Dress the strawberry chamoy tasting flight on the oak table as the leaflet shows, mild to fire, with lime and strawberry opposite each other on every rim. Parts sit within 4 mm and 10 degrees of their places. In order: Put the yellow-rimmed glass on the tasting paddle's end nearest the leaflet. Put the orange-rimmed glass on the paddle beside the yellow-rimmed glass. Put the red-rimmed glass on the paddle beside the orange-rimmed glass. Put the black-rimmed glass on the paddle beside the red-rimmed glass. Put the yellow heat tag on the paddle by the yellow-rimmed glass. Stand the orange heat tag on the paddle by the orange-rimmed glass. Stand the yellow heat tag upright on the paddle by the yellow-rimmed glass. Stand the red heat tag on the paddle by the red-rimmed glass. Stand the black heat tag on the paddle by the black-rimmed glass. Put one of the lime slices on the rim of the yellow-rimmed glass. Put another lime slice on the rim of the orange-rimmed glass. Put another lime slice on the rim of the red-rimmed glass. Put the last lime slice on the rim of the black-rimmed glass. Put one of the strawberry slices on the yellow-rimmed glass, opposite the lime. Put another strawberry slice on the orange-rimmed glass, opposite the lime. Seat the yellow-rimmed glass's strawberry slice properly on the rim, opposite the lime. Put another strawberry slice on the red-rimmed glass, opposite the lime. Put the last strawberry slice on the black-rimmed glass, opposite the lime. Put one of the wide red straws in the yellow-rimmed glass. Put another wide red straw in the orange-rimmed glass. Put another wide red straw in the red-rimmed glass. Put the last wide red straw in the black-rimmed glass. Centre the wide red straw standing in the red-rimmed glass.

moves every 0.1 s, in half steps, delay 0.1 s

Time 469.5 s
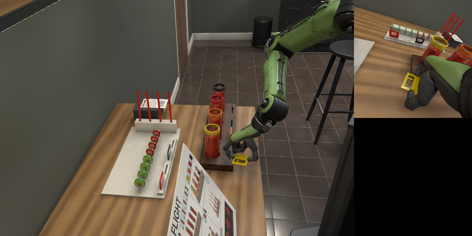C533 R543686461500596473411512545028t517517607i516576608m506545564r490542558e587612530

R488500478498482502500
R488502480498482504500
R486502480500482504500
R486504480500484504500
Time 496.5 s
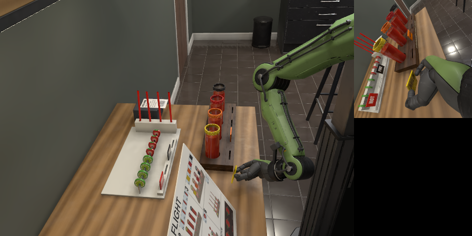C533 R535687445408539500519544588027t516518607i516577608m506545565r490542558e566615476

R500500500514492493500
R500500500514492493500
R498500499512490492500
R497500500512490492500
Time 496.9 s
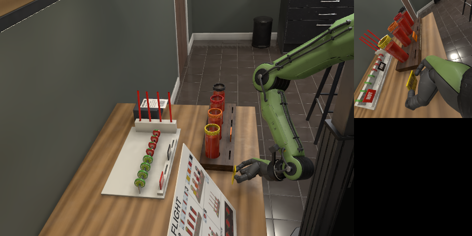C533 R535687445410544498515535592027t516518607i516577608m506545565r490542558e566615476

R499498502512490492500
R499498502514492493500
R498498499514492493500
R498500499512490492500
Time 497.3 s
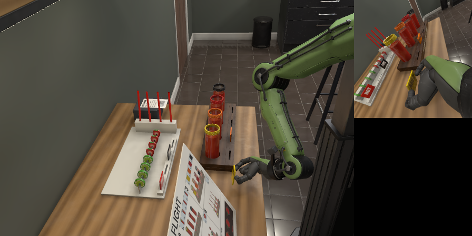C533 R535687445413550496511526596027t516518607i516577608m506545565r490542558e566615476

R498500499512490492500
R499498502512490492500
R500498500514492493500
R500498500514492493500
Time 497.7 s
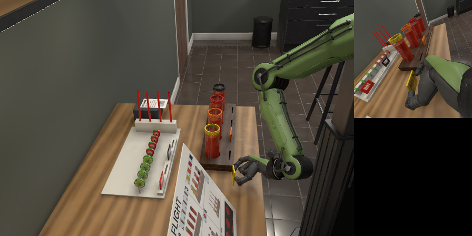C533 R534687445417556495505516599027t516518607i516577608m506545565r490542558e565615476

R498498499514492493500
R497498500512490492500
R499498502512490492500
R499498502512492492500
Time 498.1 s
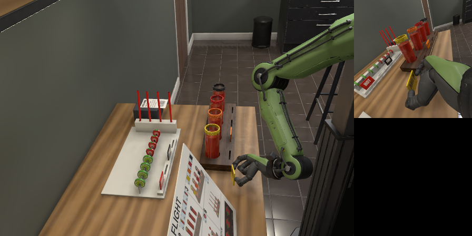C533 R534687445421561495499506600027t516518607i516577608m506545565r490542558e565614476

R500498500514492493500
R500498500511492493500
R500498500507496495500
R500500500
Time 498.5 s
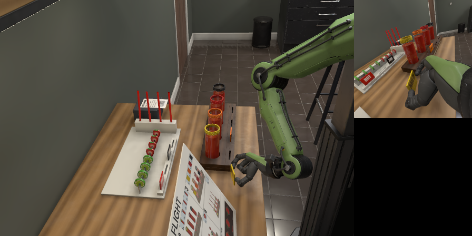C533 R534687445424565496494498600027t516518607i516577608m506545565r490542558e565614476

hold
R500500500500500500500
R500500500
R500504500499502502500
R500508500496506502500
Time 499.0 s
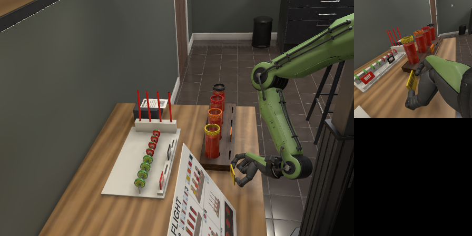C533 R534687445424565497494498600027t516518607i516577608m506545565r490542558e565614476

R501512498495508503500
R500516497495508503500
R500520497497510503500
R500524500499510502500
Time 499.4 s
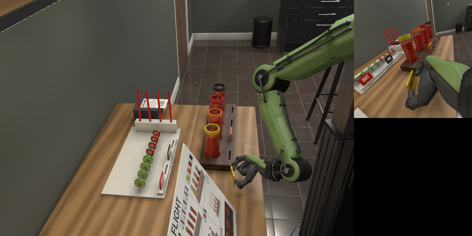C533 R534689445423564498498501600027t516518607i516577608m506545565r490542558e566616475

R501520498
R500512500500504500500
R501508498
R502506501500502500500
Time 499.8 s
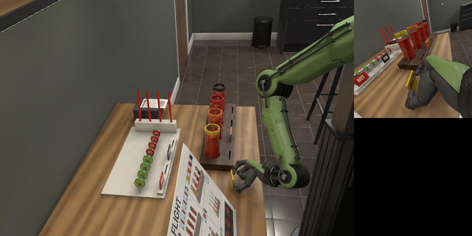C533 R534693445422563502503501600027t516518607i516577608m506545565r490542558e568620473

R502504501
hold
hold
R501500498
hold
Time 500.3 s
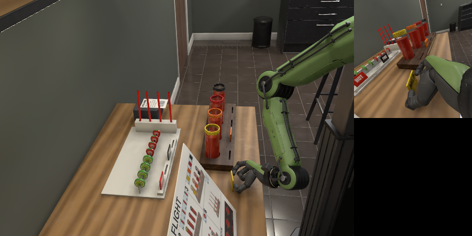C533 R534694445423563503504501600027t516518607i516577608m506545565r490542558e569620472

hold
R500502500
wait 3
Rt500502500i500497499
Rt499500500i500499500
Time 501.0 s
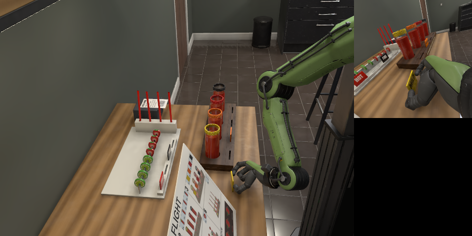C533 R534694445423563503504501600027t516518607i516577608m506545565r490542558e569620472

Rt500498500i500502500
Rt500497501i500503502
Rt499495505i499506506m500500501r500500501
Rt499492510i499507510m500499505r500499504
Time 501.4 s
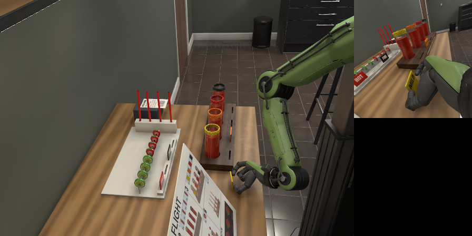C533 R534694445423563503504501600030t515517607i516578608m506545565r490542558e569620472

Rm500500506r500499505
Rm500500506r500499505
Rm500500505r500499504
Rt501499501r500499503
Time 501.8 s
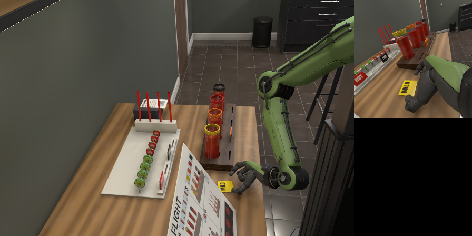C533 R534694445423563503504501600041t514509617i515585618m506544571r490541563e569620472

hold
Rr500500501
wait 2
R501482498499500504500t500505492i500495492
R501466498497502510500
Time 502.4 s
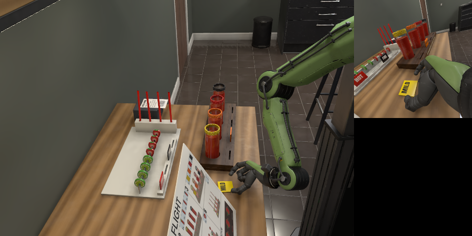C533 R534694445423563503504501600041t515508618i515585618m506544574r490540566e569620472

R501470493489504514500t500505493i500496493
R497484485480508515500t500502500i500498500
R497494479472512518500t500505500i501495499m500500498r500500498
R496496476468514520500t500500498i500500499m500500501r500500501
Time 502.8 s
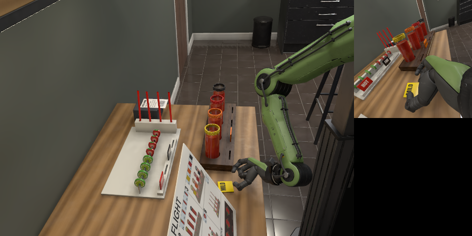C533 R534689444418557500507509599033t515514610i515579610m506544574r490540566e567618473

R498496477466514519500r500500501
R498494477466514519500
R499494479466514516500t500499500
R499494479466514516500
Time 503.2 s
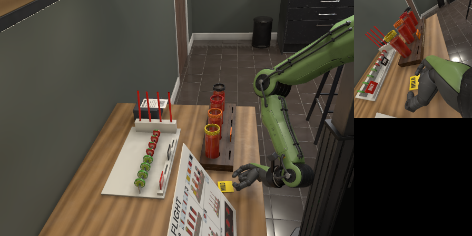C533 R533688439411545497514534593032t515514608i515579609m506544574r490540566e566618471

R499494479466516516500
R501494477465516515500
R502494476465516515500
R502494476466516513500
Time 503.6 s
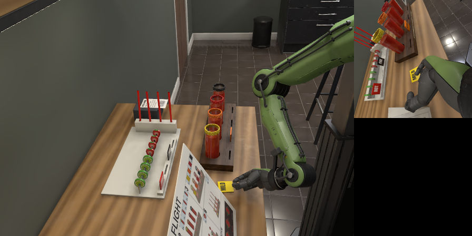C533 R532686434406533498518557580033t515514609i515579609m506544575r490540566e565618470

R502494476464514512500
R502492476464514512500
R503492477466516510500
R505492475464516509500
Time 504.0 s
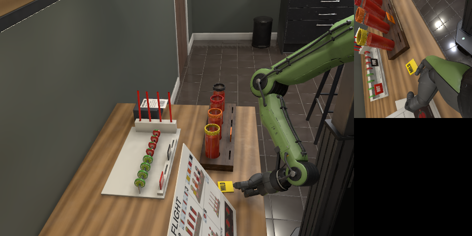C533 R532684429403524501520577561033t515514609i515579609m506544575r490540566e563617469

R503492474464516509500
R502492473462516508500
R503494471464514506500
R504494473463514504500
